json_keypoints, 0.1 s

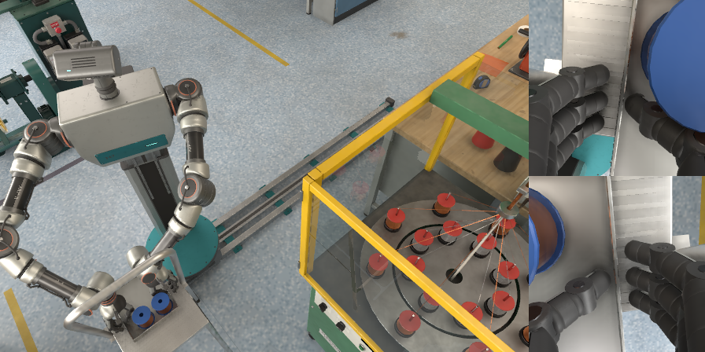R 575 -247 802, 23 -4 -97, 29 -95 11, 11, tips 0 -14 143, 23 15 146, 0 15 146, -23 16 146. L 514 -57 802, 16 16 -97, 34 -94 -10, 13, tips 0 16 143, 23 -15 146, 0 -15 147, -23 -17 146. Base. Camera 1235 162 2277, -59 18 -79, 36 93 -5
{"right": {"points": [546.7, -243.0, 918.4, 570.1, -232.3, 800.2, 579.3, -262.3, 803.5], "thumb": [0.0, -14.1, 143.1], "index": [23.0, 15.3, 146.5], "middle": [0.0, 15.0, 146.4], "ring": [-23.0, 16.4, 146.5]}, "left": {"points": [494.0, -76.8, 918.6, 519.3, -72.8, 800.3, 508.2, -41.9, 803.5], "thumb": [0.0, 15.8, 143.1], "index": [23.0, -15.0, 146.5], "middle": [0.0, -14.9, 146.8], "ring": [-23.0, -17.0, 146.2]}, "base": [0.0, 0.0, 0.000]}

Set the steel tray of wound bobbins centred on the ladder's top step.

{"right": {"points": [544.2, -244.6, 918.5, 565.7, -228.4, 799.5, 578.2, -269.4, 804.1], "thumb": [0.0, -24.7, 145.0], "index": [23.0, 16.7, 146.7], "middle": [0.0, 16.4, 146.6], "ring": [-23.0, 18.4, 146.5]}, "left": {"points": [491.4, -78.5, 918.6, 518.5, -79.8, 799.6, 503.5, -38.0, 804.1], "thumb": [0.0, 26.8, 145.1], "index": [23.0, -16.4, 146.5], "middle": [0.0, -16.1, 146.8], "ring": [-23.0, -17.0, 147.2]}, "base": [-0.1, 0.2, 0.000]}
